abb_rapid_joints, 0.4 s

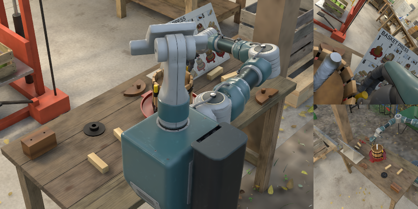R joints 88 83 -101 72 83 -37 12, 544 -616 220, 6 -6 -100, 95 -31 8, 8, tips 15 33 124, 24 55 125, 6 57 125, -10 42 58, -22 41 53. Torso joints 701. Base. Camera -553 642 1258, 57 -56 -59, -70 -71 0
MoveAbsJ [88.4,82.6,-101.3,71.6,83.3,-36.9,12.0], vmax, fine, tool0;
g_MoveTo 8.2;
Set_thumb [14.7,33.3,124.3];
Set_index [23.8,55.5,125.0];
Set_middle [5.8,57.5,125.1];
Set_ring [-9.6,42.0,58.2];
Set_little [-21.9,40.6,52.9];
Set_torso [701.1];
Set_base [0.0,0.0,0.0];

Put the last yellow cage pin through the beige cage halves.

MoveAbsJ [88.3,82.2,-101.2,71.0,83.5,-36.9,11.8], vmax, fine, tool0;
g_MoveTo 0.0;
Set_thumb [15.9,40.8,121.9];
Set_index [22.7,53.6,124.4];
Set_middle [5.8,53.6,122.9];
Set_ring [-10.6,42.6,57.2];
Set_little [-21.7,40.6,52.8];
Set_base [0.0,-0.1,0.0];
